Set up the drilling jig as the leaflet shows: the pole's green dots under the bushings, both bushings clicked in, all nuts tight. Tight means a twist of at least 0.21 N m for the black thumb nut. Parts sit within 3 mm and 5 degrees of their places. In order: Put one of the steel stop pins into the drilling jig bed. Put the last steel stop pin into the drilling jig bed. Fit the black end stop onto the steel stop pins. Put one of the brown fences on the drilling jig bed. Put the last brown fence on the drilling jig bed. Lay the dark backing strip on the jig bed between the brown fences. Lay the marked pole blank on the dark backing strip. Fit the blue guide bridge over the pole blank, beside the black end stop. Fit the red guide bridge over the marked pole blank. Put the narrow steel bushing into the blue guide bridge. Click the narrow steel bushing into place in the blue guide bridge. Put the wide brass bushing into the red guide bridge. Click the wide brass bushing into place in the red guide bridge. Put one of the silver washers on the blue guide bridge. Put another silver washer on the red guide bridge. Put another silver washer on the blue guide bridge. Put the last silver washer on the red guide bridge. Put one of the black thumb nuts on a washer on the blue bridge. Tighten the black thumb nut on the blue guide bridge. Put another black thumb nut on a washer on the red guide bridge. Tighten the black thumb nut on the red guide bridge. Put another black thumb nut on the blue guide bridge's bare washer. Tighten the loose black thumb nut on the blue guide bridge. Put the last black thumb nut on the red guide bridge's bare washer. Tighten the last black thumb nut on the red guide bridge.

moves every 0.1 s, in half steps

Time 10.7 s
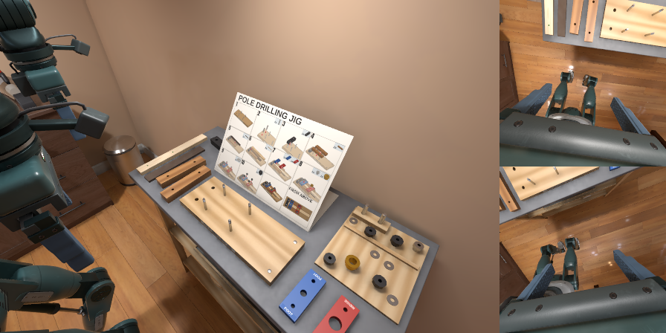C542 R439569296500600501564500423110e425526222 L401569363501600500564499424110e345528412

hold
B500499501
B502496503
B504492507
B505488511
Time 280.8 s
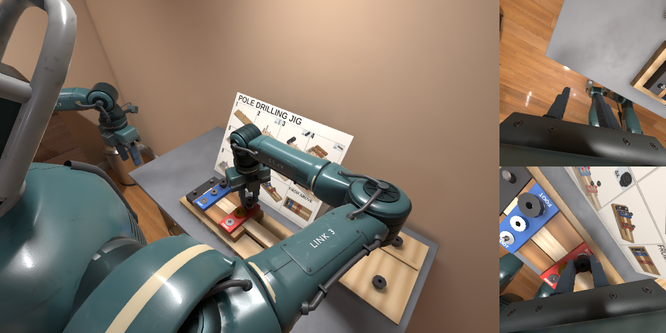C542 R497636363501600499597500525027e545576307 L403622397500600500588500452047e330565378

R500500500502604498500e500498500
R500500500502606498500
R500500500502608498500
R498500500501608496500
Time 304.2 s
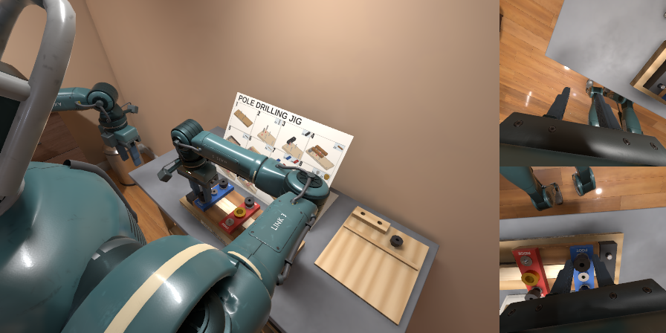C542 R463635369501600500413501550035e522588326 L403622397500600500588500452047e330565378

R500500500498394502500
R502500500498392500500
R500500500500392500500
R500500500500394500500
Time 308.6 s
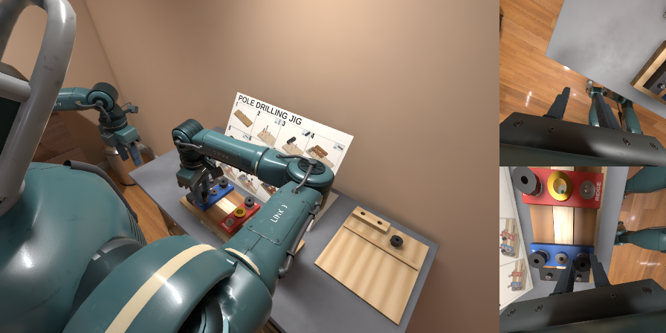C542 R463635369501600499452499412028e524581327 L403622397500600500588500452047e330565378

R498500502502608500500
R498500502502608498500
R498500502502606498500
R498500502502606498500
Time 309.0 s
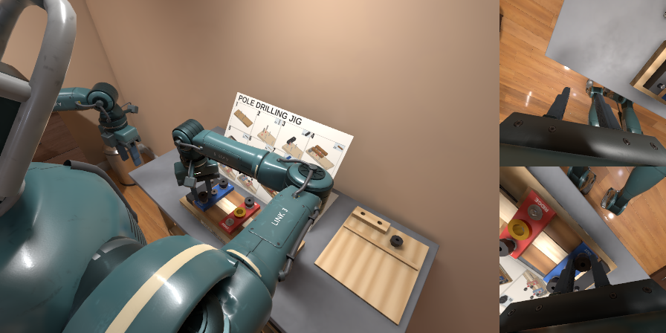C542 R463635369500600499401500485028e523584326 L403622397500600500588500452047e330565378

R498500502502608498500
R498498502502608498500
R498498502502608498500e492522499
R498498502502606500500
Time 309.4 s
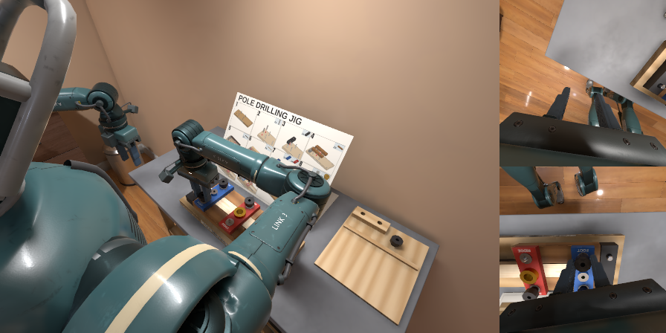C542 R463636369501600499422501562028e523588326 L403622397500600500588500452047e330565378

R497498504500608500500
R497498504500608500500
R497498504502608500500
R497498504502608500500
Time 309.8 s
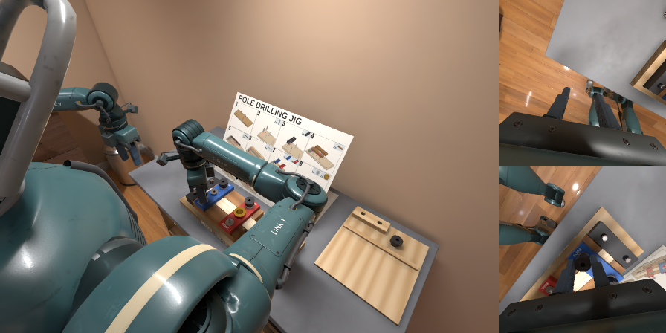C542 R463636369500600499493501600028e521592325 L403622397500600500588500452047e330565378

R497498504502600500500
R498498502502562500500
hold
hold
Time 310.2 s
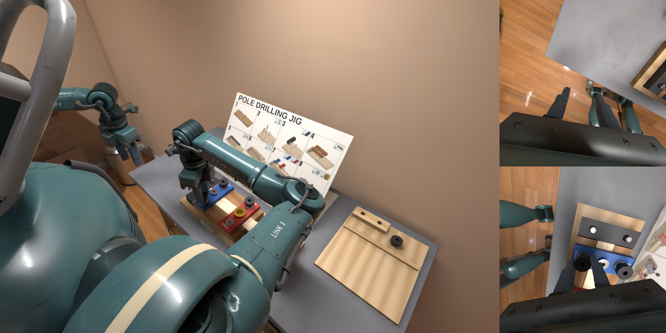C542 R463636369500600499530501595028e521595325 L403622397500600500588500452047e330565378

R498498502502500500500
hold
R497498504502498500510
R498498502502498500507
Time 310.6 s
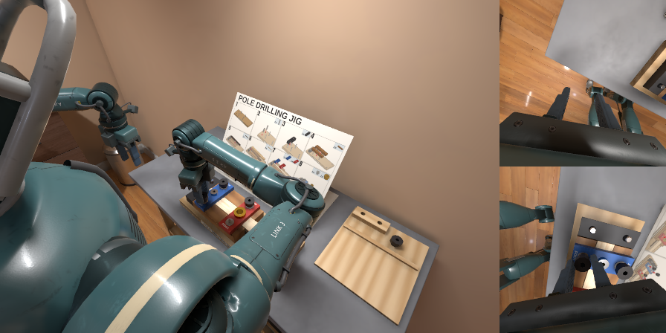C542 R463636369500600499531501595030e521595325 L403622397500600500588500452047e330565378

R500498502
hold
R502500500500492500500
R500500500500454500500
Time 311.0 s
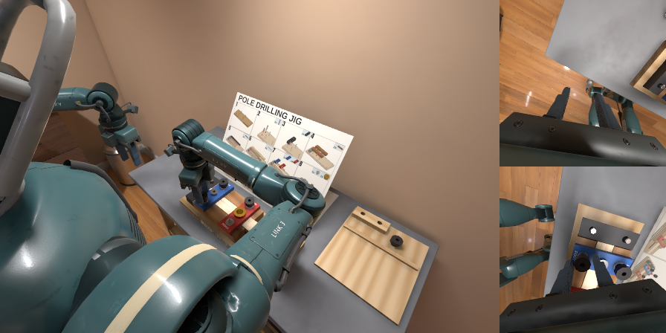C542 R463635369500600499523501597035e521594325 L403622397500600500588500452047e330565378

R500500500500414500500
R500500500500396500500
R500500500500394500500
R500500500500392500500
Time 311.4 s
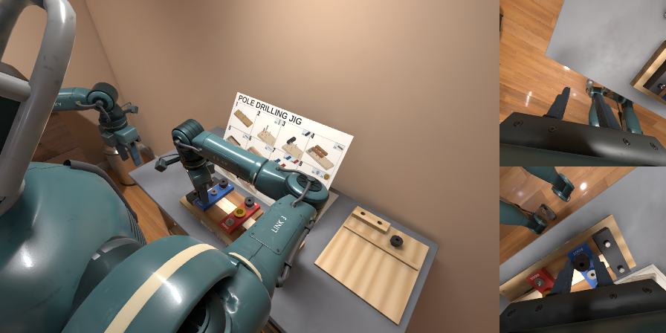C542 R463635369500600500457501590035e522590325 L403622397500600500588500452047e330565378

R500500500500392500500
R500502498498394500500
R500500498498394500500
R500500500500392500500
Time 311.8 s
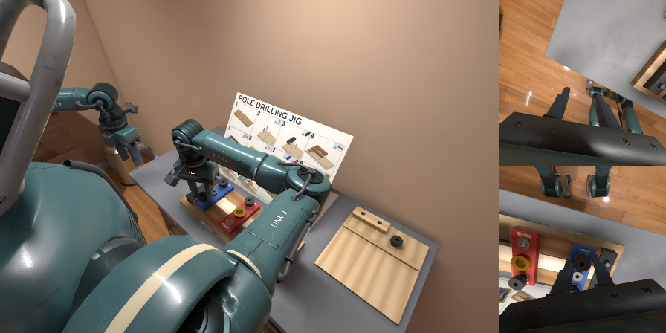C542 R463635369501600499404501530035e523586326 L403622397500600500588500452047e330565378

R500500500500392500500
R500500500500392500500
R500500500500392502500
R500500500500392502500
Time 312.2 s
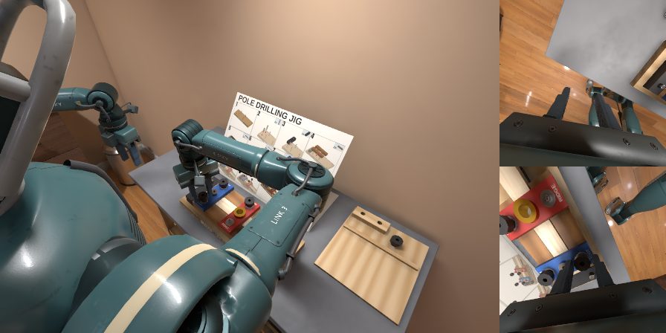C542 R463635369500600500414500450035e523583326 L403622397500600500588500452047e330565378

R500500500498394500500
R500500500500394500500
R500500500500392500500
R500500498498392500500
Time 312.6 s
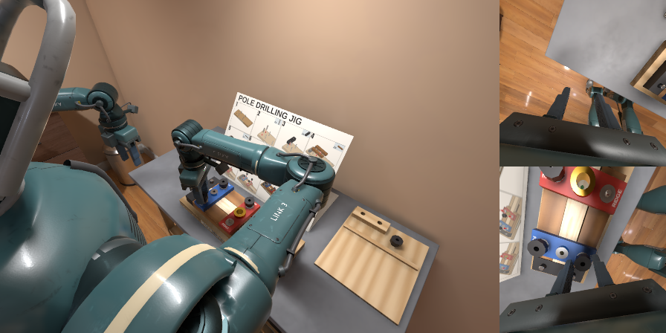C542 R463635369501600500478500402035e524580327 L403622397500600500588500452047e330565378

R500500500498392500500
R500500502500392502500
R500500500500394502500
R500500498500392500500
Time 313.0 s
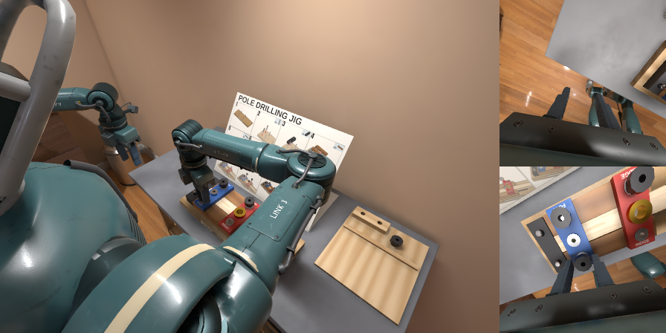C542 R463635369500600500565499424035e524578327 L403622397500600500588500452047e330565378

R500500500500392500500
R500500500498394500500
R500500500498392500500
R500500500500392500500
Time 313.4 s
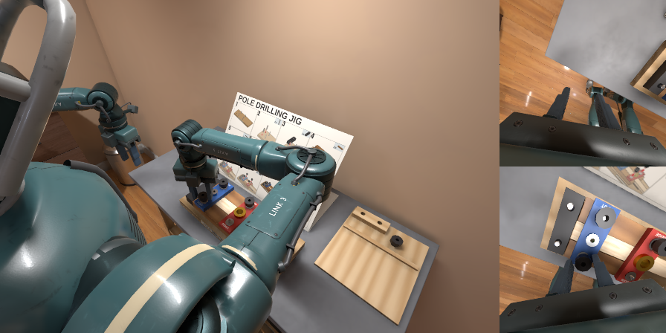C542 R463635369501600499600499496035e524576327 L403622397500600500588500452047e330565378

R500500500500392500500
R500500500498392500500
R500500500498402500500
R500500500500440500500
